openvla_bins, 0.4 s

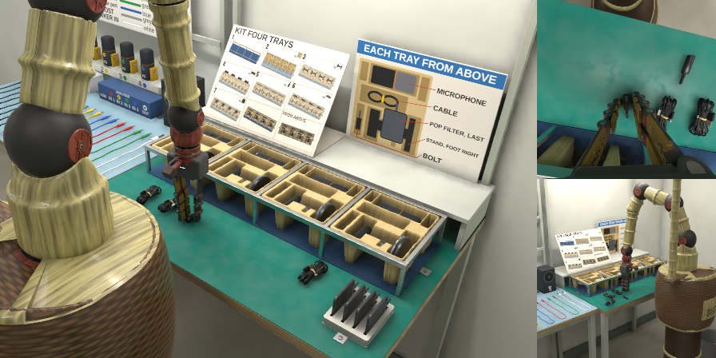R -203 87 1380, -4 85 53, -92 -23 31, 26. Base. Camera 825, 4 -85 -52

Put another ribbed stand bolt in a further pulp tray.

128 129 128 128 128 128 30 128 128 128
